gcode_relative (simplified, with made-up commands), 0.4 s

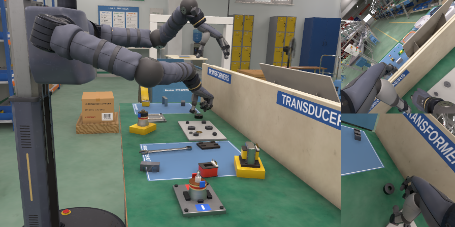R 579 105 30, 0 0 -100, 75 66 0, 28, tips 16 17 107, 16 77 107, 6 43 74, -10 40 66, -22 39 59. L 617 89 284, 0 0 -100, -100 0 0, 96, tips 15 12 123, 21 -106 124, 4 -106 125, -13 -107 122, -28 -104 102. Base. Camera 464 -1218 358, -1 97 -24, 100 2 2

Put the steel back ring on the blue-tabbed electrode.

T1 G91 G1 X2.6 Y28.0 Z-3.0 A0.2 B0.1 C-0.6 S28.3
